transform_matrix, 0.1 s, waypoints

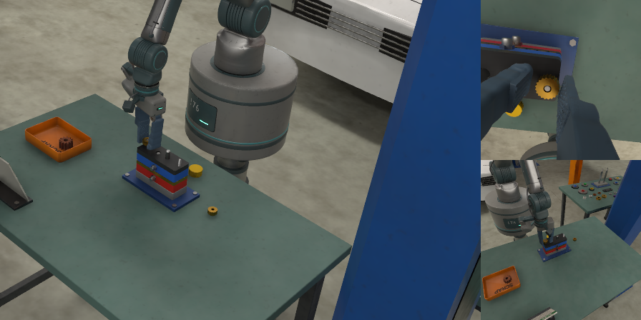R 468 151 122, -1 0 -100, 4 -100 0, 34. Base. Camera 1369 1477 1170, -57 -60 -56, -77 62 12
matrix: 0.999 0.041 -0.007 0.468 0.041 -0.999 0.004 0.151 -0.007 -0.005 -1.000 0.122; gripper: 0.034
base: 0.000 0.000 0.000

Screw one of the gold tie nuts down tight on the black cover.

matrix: 0.990 0.144 -0.006 0.470 0.144 -0.990 0.005 0.153 -0.005 -0.006 -1.000 0.122; gripper: 0.000
base: 0.000 -0.001 0.000
